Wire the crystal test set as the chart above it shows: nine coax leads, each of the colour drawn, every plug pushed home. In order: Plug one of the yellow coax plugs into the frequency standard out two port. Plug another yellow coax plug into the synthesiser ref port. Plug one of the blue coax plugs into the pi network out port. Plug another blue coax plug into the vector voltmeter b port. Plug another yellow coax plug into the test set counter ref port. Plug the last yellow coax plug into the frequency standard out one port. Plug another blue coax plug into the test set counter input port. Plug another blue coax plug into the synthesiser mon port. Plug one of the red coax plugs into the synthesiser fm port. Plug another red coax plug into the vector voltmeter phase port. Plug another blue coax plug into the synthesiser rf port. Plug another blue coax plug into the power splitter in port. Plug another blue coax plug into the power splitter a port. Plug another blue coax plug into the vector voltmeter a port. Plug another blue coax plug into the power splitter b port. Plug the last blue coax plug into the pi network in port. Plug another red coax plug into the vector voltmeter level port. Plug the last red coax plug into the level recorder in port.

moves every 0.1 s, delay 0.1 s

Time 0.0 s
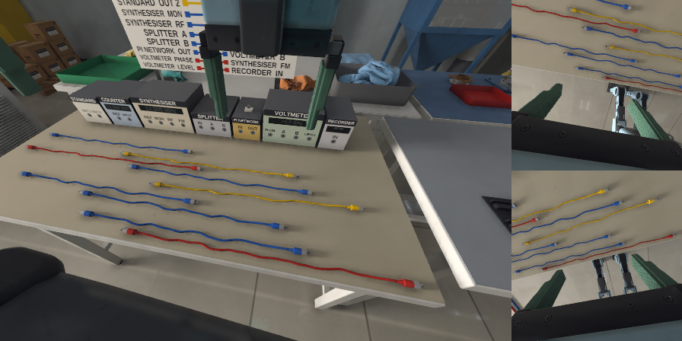C547 R504532304500600500597500477110e571496272 L413523314500600500597500477110e371489251 E513548

hold
B500501500
B500503500
B500506500
B500509501
B500512501
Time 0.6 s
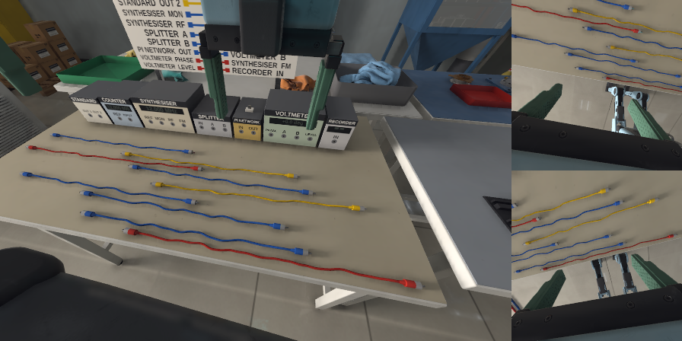C547 R504532304500600500597500477110e570496272 L413523314500600500597500477110e371489251 E513548

B500514501
B500517501
B500520502
B500523502
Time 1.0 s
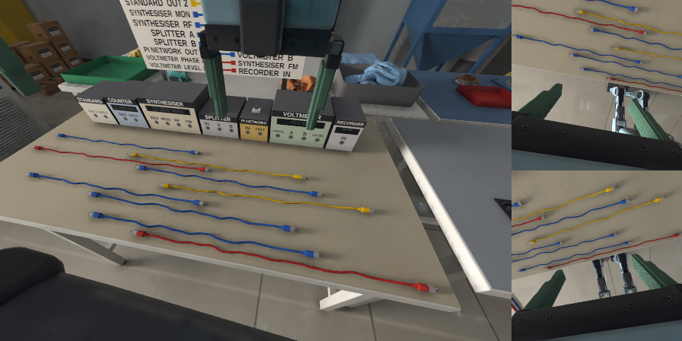C547 R504532304500600500597500477110e570496272 L413523314500600500597500477110e371489251 E513548

B500525502
B500527502
B500529502
B501531502
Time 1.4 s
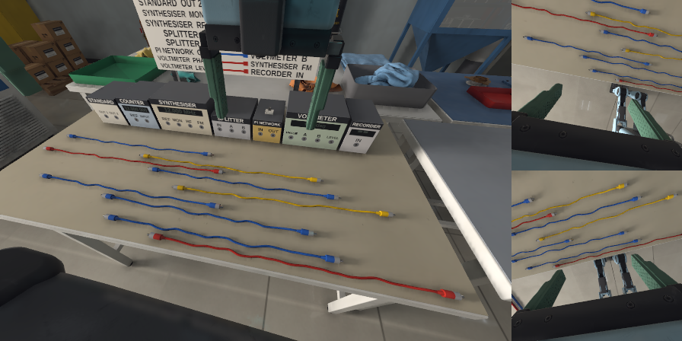C547 R504532304500600500597500477110e571496272 L413523314500600500597500477110e371489251 E513548

B501533502
B500534502
B500535503
B500537503
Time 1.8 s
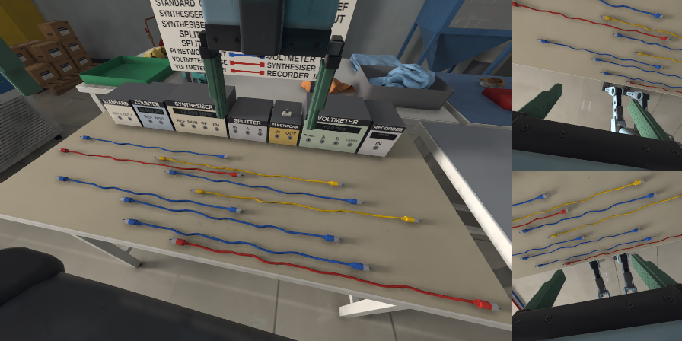C547 R504532304500600500597500477110e571496271 L413523314500600500597500477110e371489251 E513548

B500538503
B500539503
B500539503
B500539503
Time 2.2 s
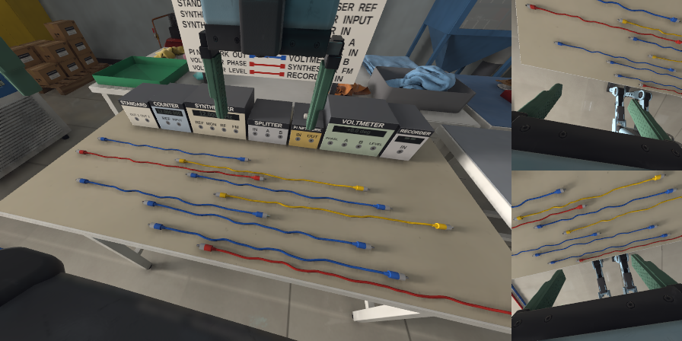C547 R504532304500600500597500477110e571496271 L413523314500600500597500477110e371489251 E513548

B500539503
B500539502
B500539502
B501539503
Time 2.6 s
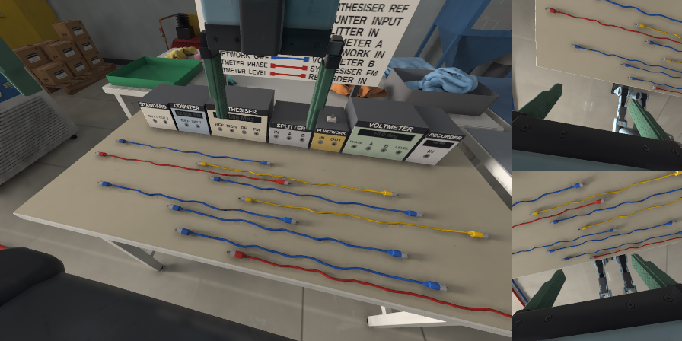C547 R504532304500600500597500477110e571496272 L413523314500600500597500477110e371489251 E513548

B501538503
B500536503
B500535503
B500534502
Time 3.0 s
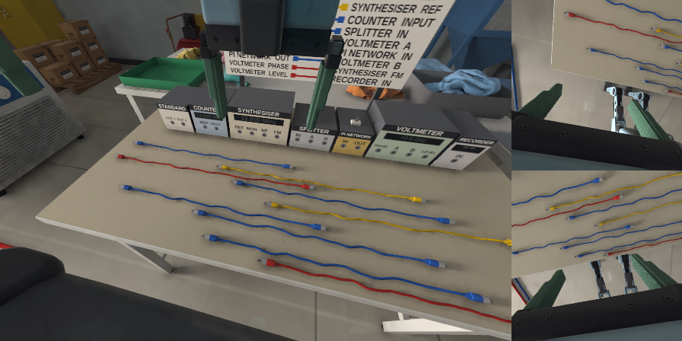C547 R504532304500600500597500477110e571496271 L413524314500600500597500477110e371489251 E513548

B500532502
B500530502
B500528502
B500526502
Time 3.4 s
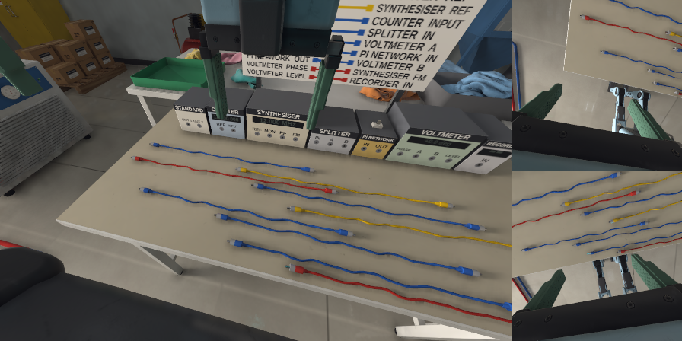C547 R504532304500600500597500477110e571496271 L413523314500600500597500477110e371489251 E513548

B500524502
B500522502
B500519501
B500516501
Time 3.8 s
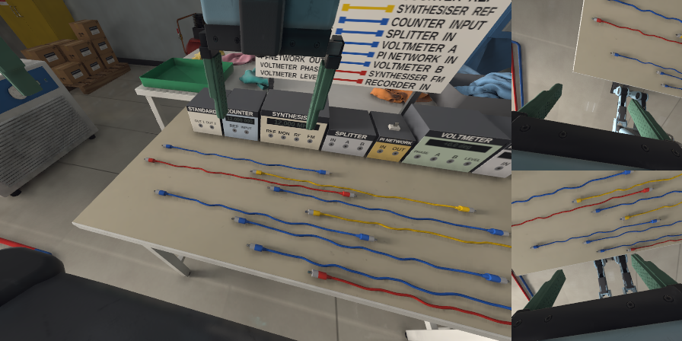C547 R504532304500600500597500477110e571496271 L413523314500600500597500477110e371489251 E513548

B500514501
B500511501
B500508501
B500505500
